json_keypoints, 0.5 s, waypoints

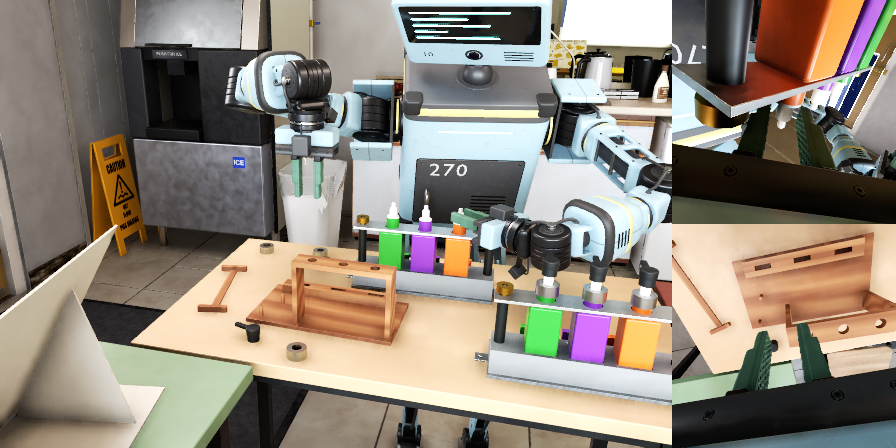R 499 -349 251, 0 0 -100, 17 99 0, 27. L 399 -42 177, -74 -68 0, 68 -74 0, 27. Base. Camera 1571 -187 576, -94 -9 -34, -10 99 0
{"right": {"points": [499.6, -349.0, 371.4, 495.4, -372.2, 251.4, 503.2, -326.1, 251.4]}, "left": {"points": [487.6, 39.0, 176.2, 415.1, -59.4, 176.6, 383.5, -25.0, 176.6]}, "base": [0.0, 0.0, 0.000]}

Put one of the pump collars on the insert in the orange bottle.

{"right": {"points": [518.2, -348.6, 376.3, 516.7, -389.1, 256.3, 518.9, -308.4, 256.2]}, "left": {"points": [510.4, 64.6, 200.1, 438.9, -33.0, 182.4, 407.2, 1.4, 182.5]}, "base": [-0.1, -0.1, 0.000]}
